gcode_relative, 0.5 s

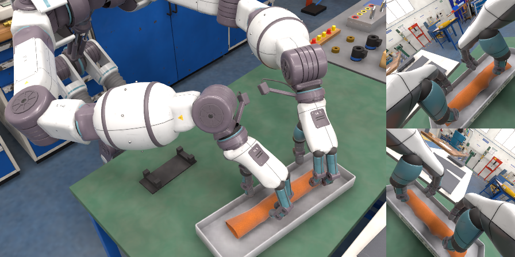R 1004 -224 71, -2 1 -100, 100 2 -2, 51, tips 21 23 153, 30 93 155, 6 95 155. L 1038 -83 72, -1 -3 -100, -88 47 0, 51, tips 21 -22 153, 30 -93 154, 6 -94 154. Camera 1264 -672 744, -54 52 -66, 74 67 -7

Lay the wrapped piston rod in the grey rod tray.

T1 G91 G1 X-48.0 Y-6.5 Z50.3 A0.0 B-0.2 C-0.6 S50.0
T1 M100 (middle) 0.0 -1.0 -0.3
T2 G91 G1 X-45.0 Y15.2 Z51.5 A0.0 B0.0 C0.0 S50.5
T2 M100 (middle) 0.0 1.0 -0.2
